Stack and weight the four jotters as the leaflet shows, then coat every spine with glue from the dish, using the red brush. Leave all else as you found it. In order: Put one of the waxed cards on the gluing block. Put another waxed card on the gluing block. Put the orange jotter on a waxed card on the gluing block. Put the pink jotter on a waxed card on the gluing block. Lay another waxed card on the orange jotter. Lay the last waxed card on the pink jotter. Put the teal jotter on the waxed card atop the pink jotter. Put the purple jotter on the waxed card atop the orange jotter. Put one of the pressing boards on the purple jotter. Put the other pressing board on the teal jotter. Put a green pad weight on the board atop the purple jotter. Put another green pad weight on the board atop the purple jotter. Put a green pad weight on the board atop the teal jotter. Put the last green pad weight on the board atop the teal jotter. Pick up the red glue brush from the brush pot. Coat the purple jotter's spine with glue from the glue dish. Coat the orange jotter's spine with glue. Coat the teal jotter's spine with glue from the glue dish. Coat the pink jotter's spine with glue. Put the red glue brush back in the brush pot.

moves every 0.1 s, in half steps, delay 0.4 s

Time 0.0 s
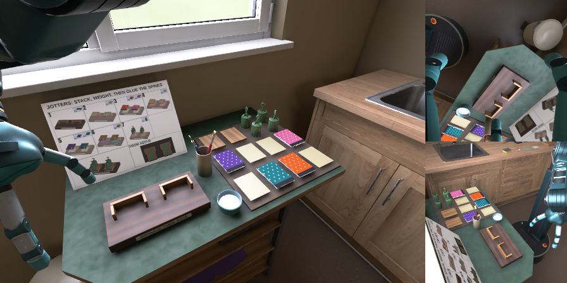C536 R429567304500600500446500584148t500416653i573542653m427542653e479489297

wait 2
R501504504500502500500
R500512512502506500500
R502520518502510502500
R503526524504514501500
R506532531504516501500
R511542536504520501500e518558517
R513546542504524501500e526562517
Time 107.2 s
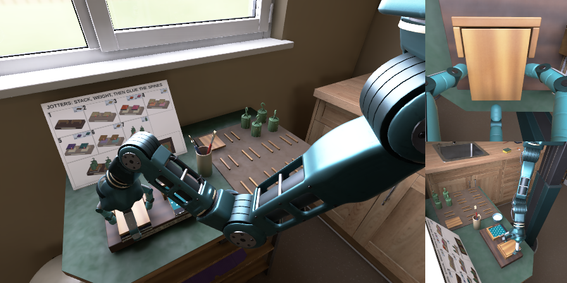C536 R443620336500600500600500498087t500446653i547527653m460523652e514599321

hold
hold
R500482498
R502464500
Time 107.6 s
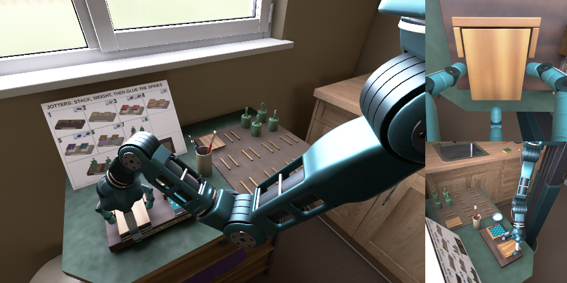C536 R443620336499600500600501498093t500444653i549528653m455526652e513599321

R504454509
R507456525
R511458555
R515462585
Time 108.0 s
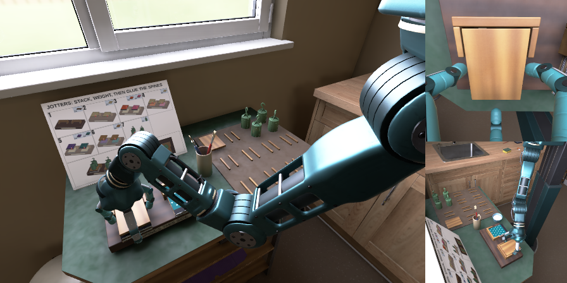C536 R443619336500600500600500498094t500444653i548528653m452528652e513599321

R519468604
R520474610
R520478612
R522480612
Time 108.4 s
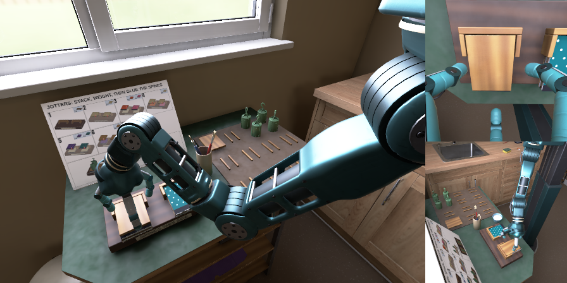C536 R444610341499600500600501498094t500444653i548528653m452528652e509596325

R525482613
R525484613
R525488613
R526490611
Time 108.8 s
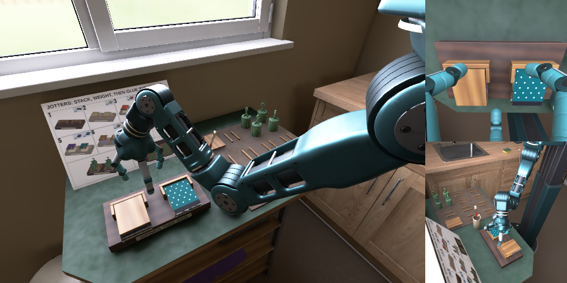C536 R448604363499600500600501498094t500444653i548528653m452528652e508590338

R532492610
R538496609502502500500
R549504602
R562512594
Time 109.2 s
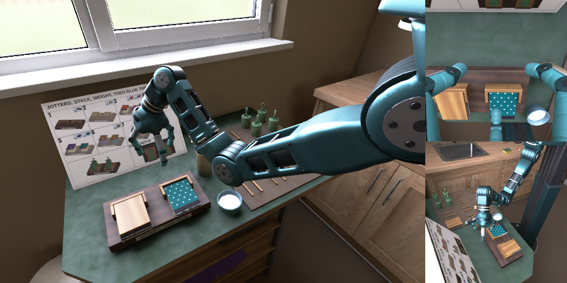C536 R453601387500600500600500498094t500444653i548528653m452528652e510583352

R578524576500500500500
R590532562
R597540548
R598540543
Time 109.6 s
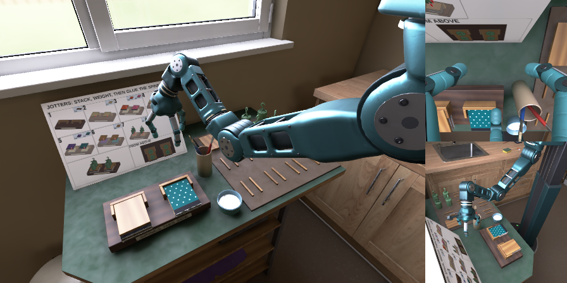C536 R460601409500600500600500497094t500444653i548528653m452528652e514576364

R595544538
R587546536
R560544525
R531536514
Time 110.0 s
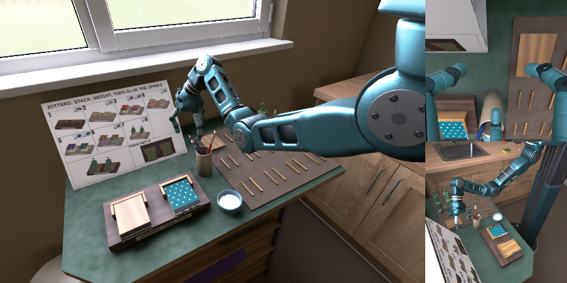C536 R478607423500600500600500497094t500444653i548528653m452528652e524577370

R511522504
hold
hold
hold
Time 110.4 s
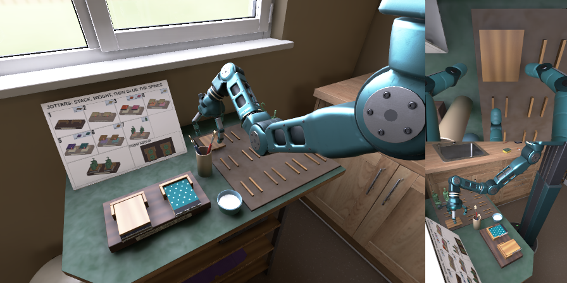C536 R495616430500600500600500497094t500444653i548528653m452528652e535580372

R500512500
R500526500
R500540498500502500500
R500542500
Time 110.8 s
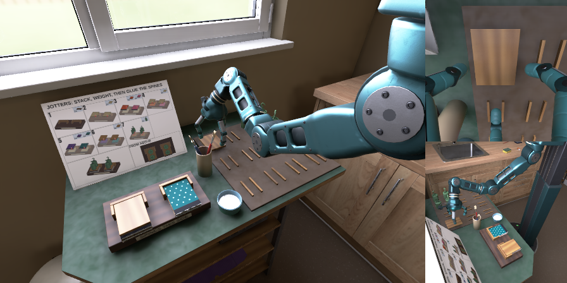C536 R497619431500600500600500497094t500444653i548528653m452528652e535581371

R500538498
R500528500
R500516500
hold
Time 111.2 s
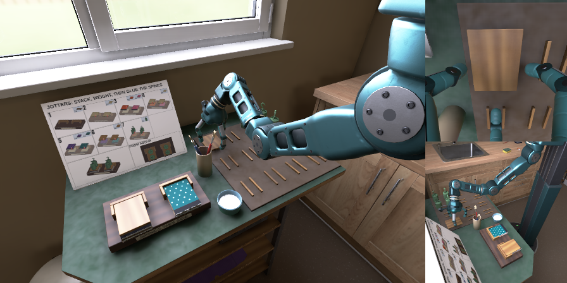C536 R497625431500600500600500497094t500444653i548528653m452528652e536582370

hold
Rt500503500i498499500m503498501
Rt500505500i496498500m504497501
Rm504498500
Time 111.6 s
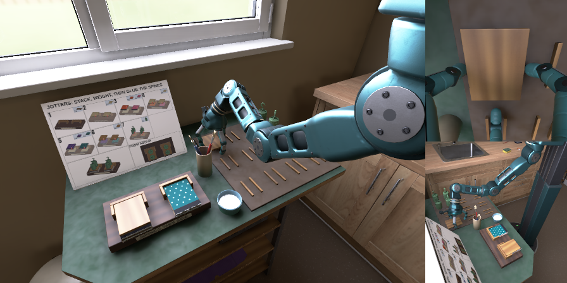C536 R497630431500600500600500497094t500444653i548528653m452528652e536584369

Rt500501500i498499500
Rt500504499i494496499m505497499
Rt500506499i491495499m507496499
hold
Rt500509499i489494499m507496499
Rt500508500i491495499m503498500
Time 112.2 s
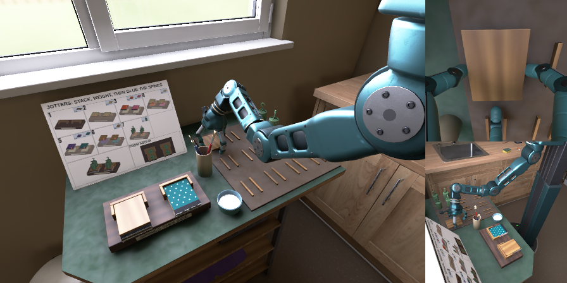C536 R497630431500600500600500496088t500447653i547527653m456525653e536584369

Rt500506500i493496500m500500501
Rt500505500i494497500m497502501
R500496500t500504500i496498500m495503501
R500482500t500503500
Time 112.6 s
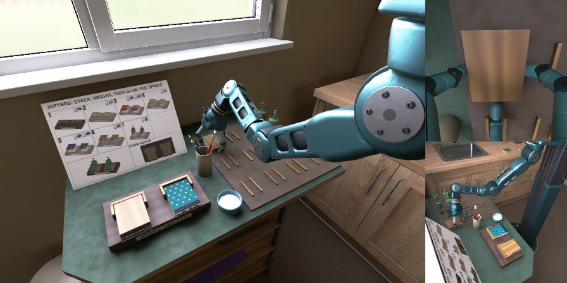C536 R497630431500600500600500496081t500448652i545526652m463521651e536584369

R498462500i496498500m497502500
R491438498
R480420492t500506499i493496499m502499499
R460412482t500508499i490494499m506497499
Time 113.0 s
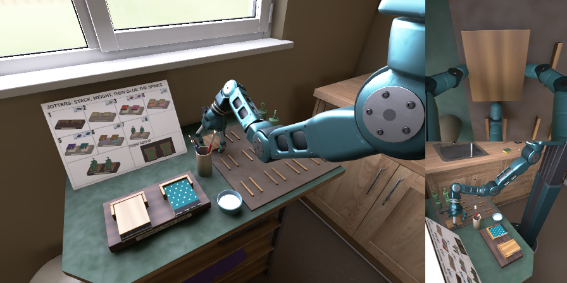C536 R497629430500600500600500496082t500448652i546526653m462522652e536584369

R439412471t500509499i489494499m506496499
R425420462t500507500i491495499m503498500
R420426455t500505499i493496499m499501500
R414440448500498500500t500504500i494497500m496502501
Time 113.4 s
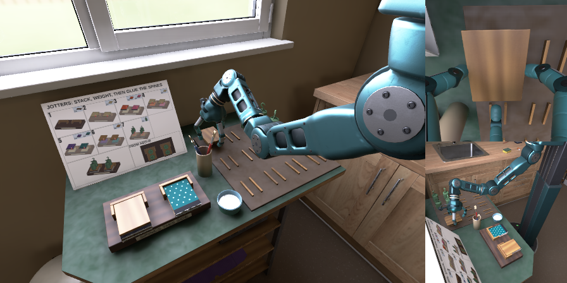C536 R495618430500600500600500496084t500448653i546526653m460523652e534581371

R413454440t500503500i495497500m496502501
R412470430i496498500m496502501
R417486421t500503500
R427502411t500504500
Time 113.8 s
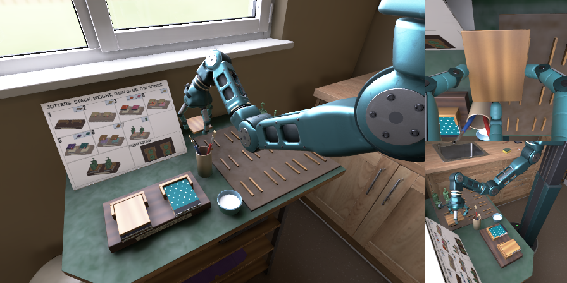C536 R481601423500600500600500497080t500449652i546526653m464521652e525576371

R440516404t500506499i493496499m502499499
R463526397t500507499i491495499m504498499
R487530393t500507499
R515530391t500506500i492496500m501499500
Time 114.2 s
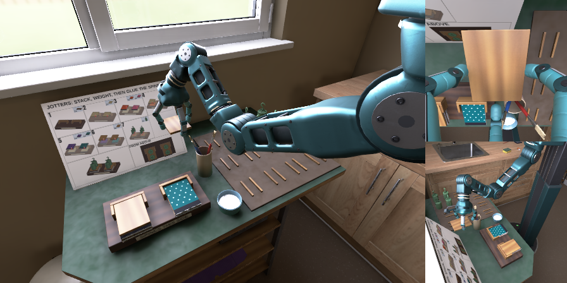C536 R463594409500600500600500497084t500448653i546526653m460523653e514574365

R536528395t500505500i494497500m499501500
R554528402t500504500i495497500m497502500
R565528407t500503500i496498500
R571530416498498498500m497502501
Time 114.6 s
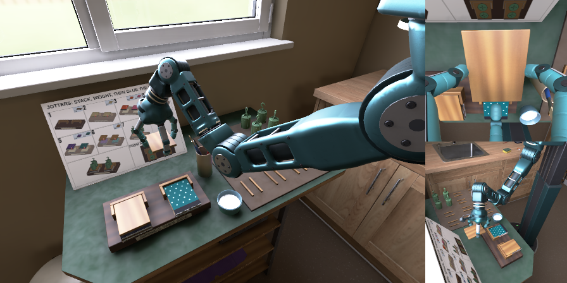C536 R454599388500600501600500497081t500448652i545526653m463522652e510583352

R571532427i495498500m499501501
R553534449t500506499i492496499m503498500
R533530471t500508499i489494499m506497499
R512520489m506497499
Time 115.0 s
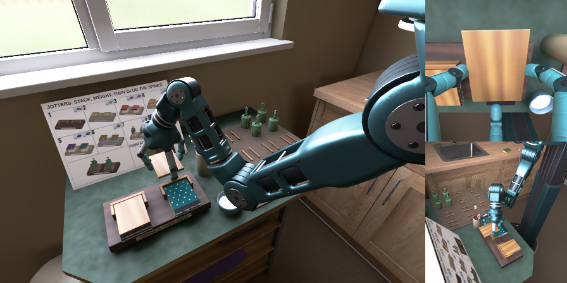C536 R464604367499600501600501497083t500448653i546526653m461523652e517596339

Rt500506499i491495499m502499499
Rt500505500i493497499m498501500
Rt500504500i494497500m496502501
R502500500t500503500i496498500m495503501
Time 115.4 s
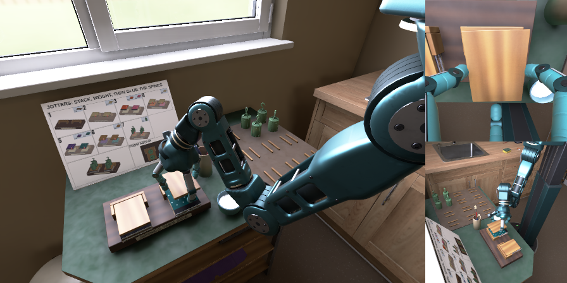C536 R475611355500600500600500498082t500449652i546526653m462522652e527604330

R499508494500502500500i496498500
R494518489t500503500i496498500
R492530489500504500500t500505500i494497500m501499500
R493534493t500507499i491495499m504498499
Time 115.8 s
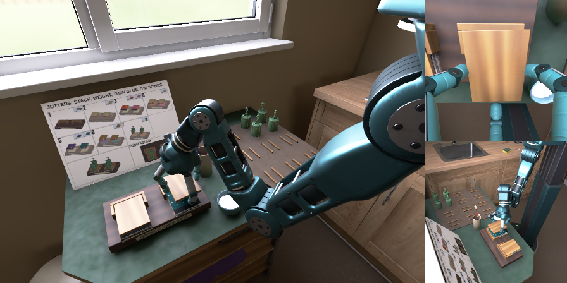C536 R475612355500600500600500498082t500448652i545526653m463521652e528604330

R498530498t500508499i489494499m506497499
R498522500t500506499i492496499m503498499
R500512500t500502500i498499500m499501500
R500504500t500499500i501500500m496502501
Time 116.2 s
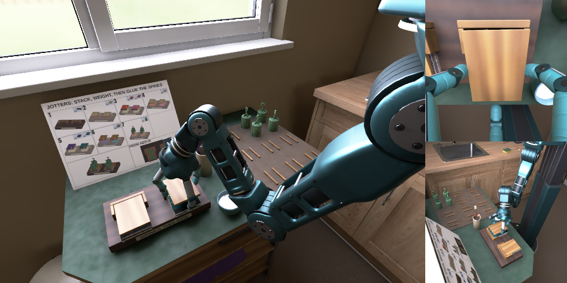C536 R474615353500600500600500497084t500448653i546526653m460523652e530606327

Rt500498500i501501500m495503501
Rt500498500i502501500m495503501
Rt500497500i502501500m496502500
Rt500497500i503502500m497502500
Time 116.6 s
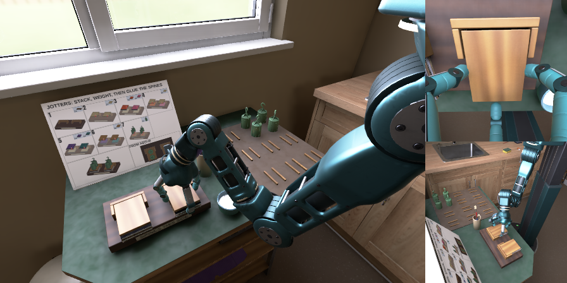C536 R474620353500600500600500496081t500448652i546526653m464521651e532607325

Rt500498500i501501500m496502500
Ri499500500m495503500
Rt500501500
Rm497502500
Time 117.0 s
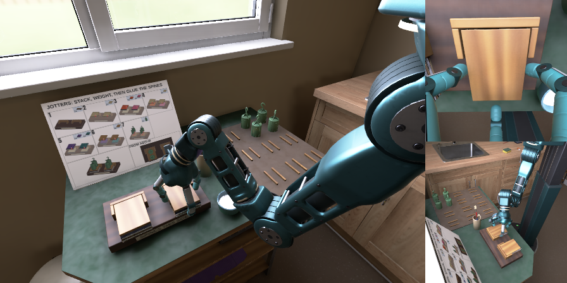C536 R474620353500600500600500496089t500446652i548528653m458524653e532607325

hold
hold
R500482498
R500464498t500503500i498499500m502499500
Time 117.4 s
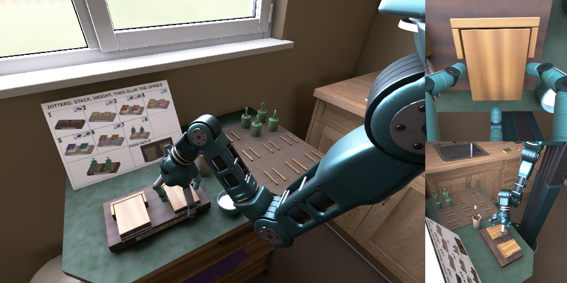C536 R474620353500600500600500496094t500444652i549528653m454527653e532607325

R493450507t500508500i493496500m507496500
R485446519t500512500i490494500m510494500
R468442543t500512500i490494500m510494500
R454442564t500502500i497498500m503498500
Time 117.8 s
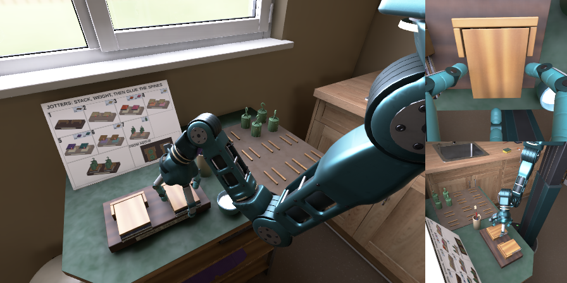C536 R474618353500600500600500496094t500445652i548528653m452528653e532607326

R447444582t500510498i487493497m513493497
R451448589t500502500i497498500m503498500
R458450596t500509499i490494498m510494498
R467452598t500498501i503501501m497502501
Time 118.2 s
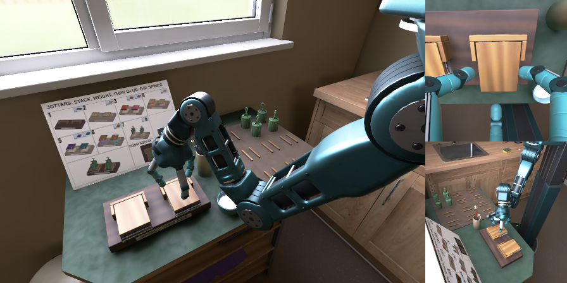C536 R469607359500600500600500496071t500457652i539522653m462522653e523602333

R480454604
R497456605
R519458604
R538462600502498502500
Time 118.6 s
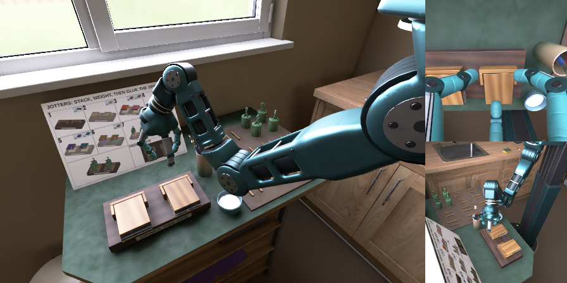C536 R460596378501600499600499496055t500463652i531518652m470518651e512589347

R558468594
R571476588
R579484580
R586490574
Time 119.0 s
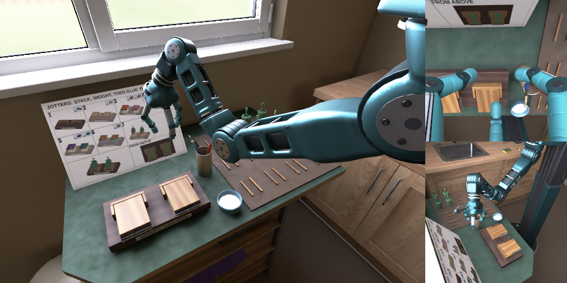C536 R460587399501600499600499496063t500460652i535520652m465520652e510575361

R593494569
R597500566
R598504562
R599510558
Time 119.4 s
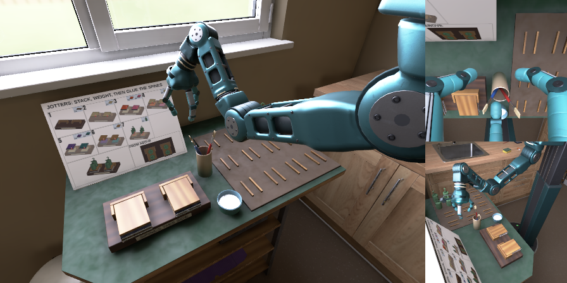C536 R475583417500600500600500497063t500460653i535520652m465520652e517568372

R601516555
R600520553
R602522551
R602526549
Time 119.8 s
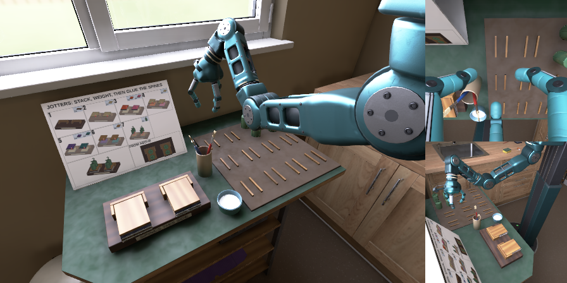C536 R495583431500600500600500497063t500460653i535520652m465520652e529565380

R601530547
R599534545
R594540542
R585542538
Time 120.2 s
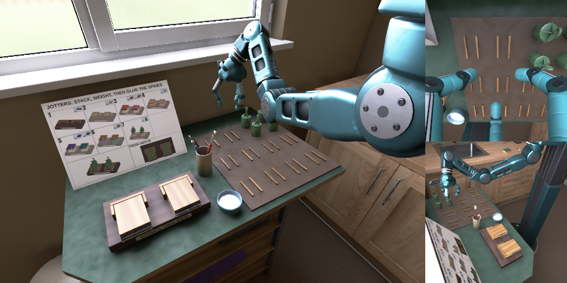C536 R516587442500600500600500497063t500460653i535520652m465520652e542564385

R562540526
R538532515
R515518505
R502506502
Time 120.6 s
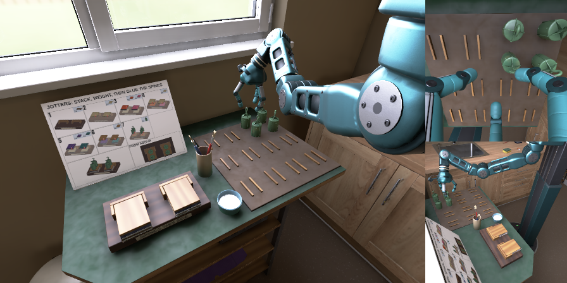C536 R536595451500600500600500497063t500460653i535520652m465520652e554560388

hold
hold
R500514498
R500532498498498500500
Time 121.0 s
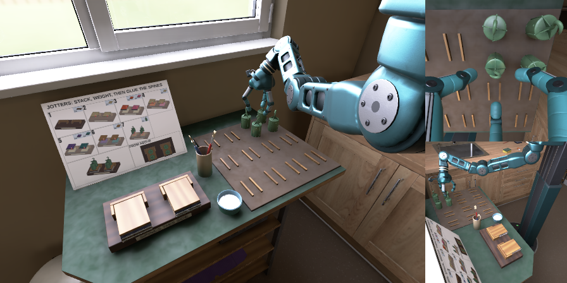C536 R543600454500600500600500497063t500460653i535520652m465520652e559558389

R500552498
R498562500
R498570498
R500566500
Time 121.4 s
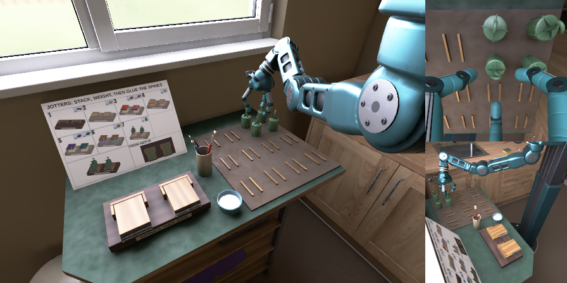C536 R543602453500600500600500497063t500460653i535520652m465520652e559558389

R500552500
R500532500
R500516500
hold
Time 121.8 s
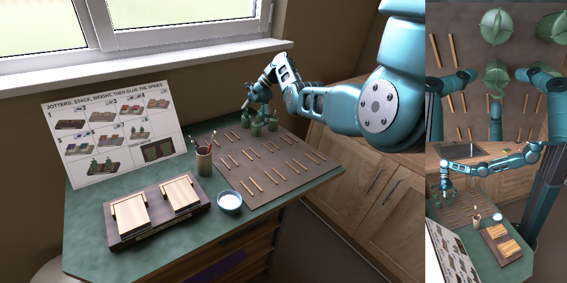C536 R543615453500600499600500498063t500460653i535520652m465520652e559561388

hold
Rt500503500i498499500m502499500
Rt500508500i493496500m507496500
Rt500512500i490494500m510494500
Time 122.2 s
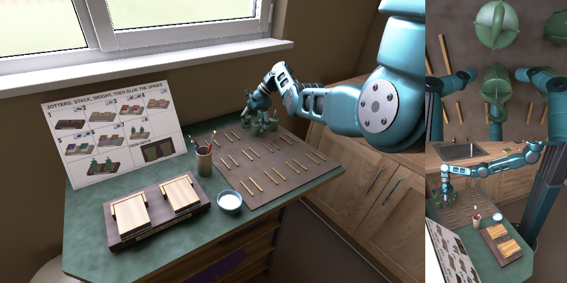C536 R543622453500600499600500498063t500460653i535520652m465520652e559561387

Rt500512500i490494500m510494500
Rt500502500i496498500m504498500
Rt500505498i493496498m507496498
Rt500513495i484491493m516491493
Rt500520491i476486487m523486487
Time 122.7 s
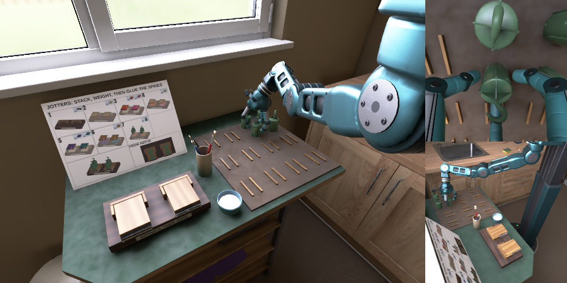C536 R543622453500600500600500498050t500467653i529517653m471517652e559561387

Rm522487488
Rt500518492i478487488
hold
hold
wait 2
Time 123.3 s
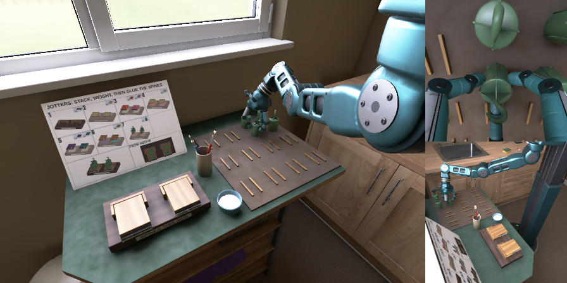C536 R543622453500600499600500498039t500472652i524514652m476514651e559562387

R500496502
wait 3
R500480500
R498462498
R491450494
R479446486
